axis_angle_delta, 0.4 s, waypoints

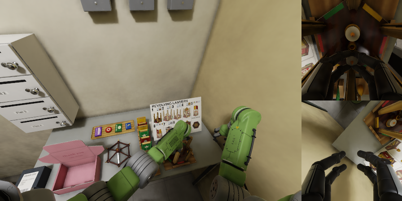R 460 -412 225, 13 -7 -99, 49 87 0, 26, tips 18 -21 146, 18 21 147, -18 21 147, -18 -21 147. L 472 -148 55, -2 8 -100, -97 -25 0, 0, tips 18 8 146, 18 -8 146, -18 -8 146, -18 8 146. Base. Camera 117 -1 841, 74 2 -67, 2 -100 0

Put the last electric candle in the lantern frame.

right gripper: 2.6; thumb: 0.0 0.0 0.1; index: 0.0 0.1 0.0; middle: 0.0 0.1 0.0; ring: 0.0 -0.1 0.0
left position: 0.0 0.0 0.4; gripper: 2.4; thumb: 0.0 1.1 0.1; index: 0.0 -1.2 0.1; middle: 0.0 -1.1 0.1; ring: 0.0 1.1 0.1
base: 0.0 0.0 0.0
